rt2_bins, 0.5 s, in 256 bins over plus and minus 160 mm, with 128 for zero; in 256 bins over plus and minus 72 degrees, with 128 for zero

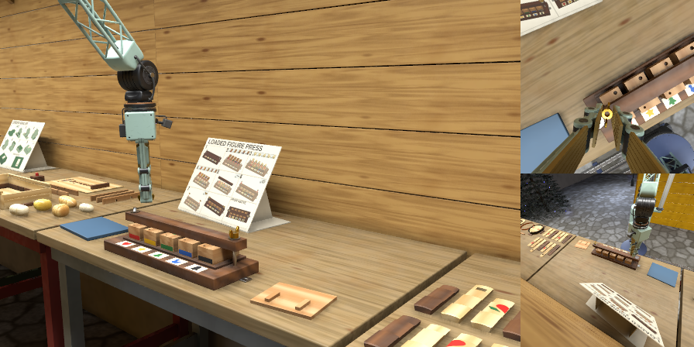R 839 160 996, 2 -1 -100, -61 -79 0, 20. Base. Camera -4 -1063 1306, 73 66 -17, 67 -74 -1

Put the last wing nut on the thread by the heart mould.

0 115 152 126 128 128 132 237 128 128 128
